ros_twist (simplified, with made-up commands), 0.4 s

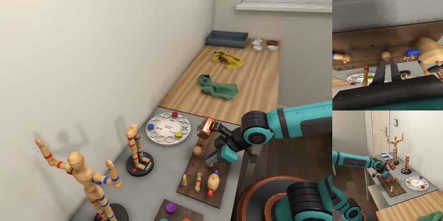R 438 88 50, 53 12 -84, -22 98 0, 16. Camera 324 562 679, 41 -66 -63, -88 -48 -7

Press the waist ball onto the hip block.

twist: {linear: {x: 0.004, y: 0.000, z: -0.006}, angular: {x: 0.00, y: 0.00, z: 0.00}}
gripper: {position: 0.016}
